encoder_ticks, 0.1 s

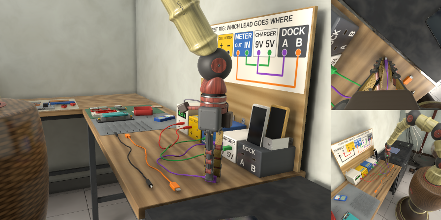R joints 53 32 34 81 0 31 29, 391 -480 27, 0 0 -100, -99 -14 0, 14. Torso joints 266. Base. Camera -234 -738 328, 83 53 -20, 54 -84 0
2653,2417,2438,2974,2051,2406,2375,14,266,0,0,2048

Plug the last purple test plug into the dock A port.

2653,2417,2438,2973,2051,2406,2375,0,266,0,0,2048
